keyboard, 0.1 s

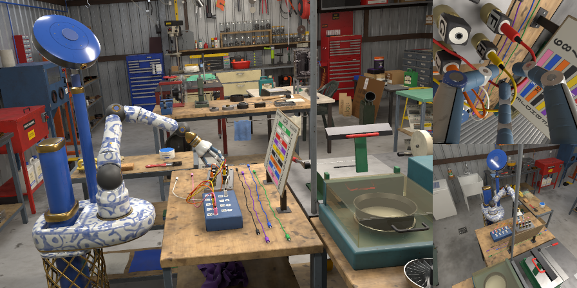R -25 641 1888, 69 72 -9, 72 -69 -7, 24, tips 0 -18 146, 18 9 148, -18 10 148. Base. Camera 1685, -2 27 96, 100 7 0

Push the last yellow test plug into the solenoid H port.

> a14 r16 w6 i2 e1 j1 x1 index -2 -1 -1 middle 3 -1 -1
